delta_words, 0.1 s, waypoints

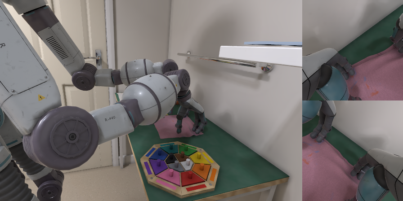R 178 363 694, -11 99 -4, 93 11 34, 66, tips 21 15 153, 30 101 154, 5 102 154. L 158 356 877, -25 97 -6, -94 -26 -21, 61, tips 22 -20 153, 30 -102 155, 6 -100 155. Base. Camera 1128, 1 31 95, 100 -3 0

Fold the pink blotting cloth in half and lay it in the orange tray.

R left 1 up 7 away 1 tipaway 1 tipright 1 close 6t500504500i500495500m500495500 L left 5 up 5 away 1 tipaway 1 tipright 4 close 4t500497500i500502500m499505500 B500500500
